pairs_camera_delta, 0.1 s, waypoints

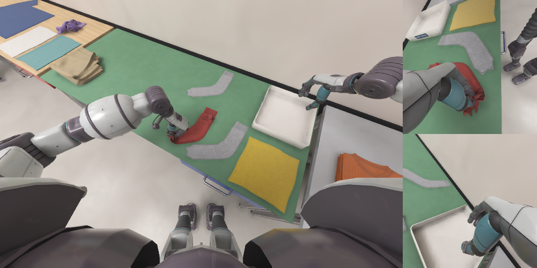R 481 -156 627, 0 45 89, -1 -89 45, 55, tips 21 20 153, 30 96 155, 6 96 154. L -145 0 743, -38 46 80, -92 -8 -38, 0, tips 20 -46 154, 29 -65 155, 6 -63 154. Base. Head 0 63. Camera 1514, 0 -45 -89

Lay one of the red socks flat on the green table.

R: position x=+0 y=+0 z=+0 rotation rx=+0.0 ry=-0.1 rz=+0.0 grip=+1 thumb thumb_x=+0 thumb_y=+0 thumb_z=+0 index index_x=+0 index_y=+1 index_z=+0 middle middle_x=+0 middle_y=+0 middle_z=+0 | L: position x=+12 y=-1 z=+0 rotation rx=-1.0 ry=-6.7 rz=+3.7 grip=+1 thumb thumb_x=+5 thumb_y=-37 thumb_z=-16 index index_x=+0 index_y=+24 index_z=-11 middle middle_x=+0 middle_y=+9 middle_z=-5 | base forward=+0 left=+0 turn_left=+0.0
